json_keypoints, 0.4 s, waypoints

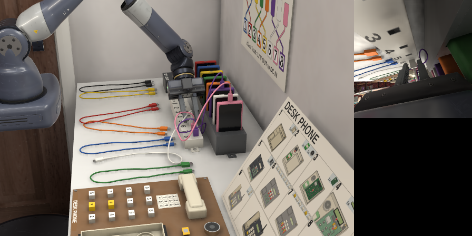R 575 -142 855, 3 -72 -70, 100 1 4, 25. Base. Camera 312 -1496 1535, 14 88 -44, 99 -17 -1
{"arm": {"points": [571.0, -56.3, 938.6, 552.5, -142.6, 854.2, 597.4, -142.2, 855.9]}, "base": [0.0, 0.0, 0.000]}

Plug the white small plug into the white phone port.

{"arm": {"points": [535.9, 6.2, 1013.3, 525.5, -82.6, 930.6, 566.0, -73.0, 925.8]}, "base": [0.0, 0.1, 0.000]}
